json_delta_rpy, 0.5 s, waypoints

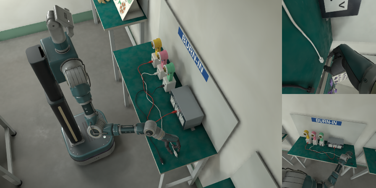R 444 -645 840, -2 -71 -70, 100 -7 5, 16, tips 15 25 124, 15 69 125, 6 43 74, -10 41 66, -22 39 60. Base. Camera 21 -1095 2396, 22 49 -84, 91 -42 0

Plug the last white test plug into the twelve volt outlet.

{"arm": {"position": {"x": 5.0, "y": 0.7, "z": -26.4}, "thumb": {"thumb_x": 0.2, "thumb_y": 0.1, "thumb_z": 0.0}, "index": {"index_x": -0.1, "index_y": -0.4, "index_z": 0.0}, "middle": {"middle_x": -0.1, "middle_y": 0.2, "middle_z": -0.5}, "ring": {"ring_x": 0.0, "ring_y": 0.1, "ring_z": -0.4}, "little": {"little_x": 0.3, "little_y": -0.1, "little_z": 0.0}}, "base": {"forward": 0.2, "left": 0.0, "turn_left": 0.0}}
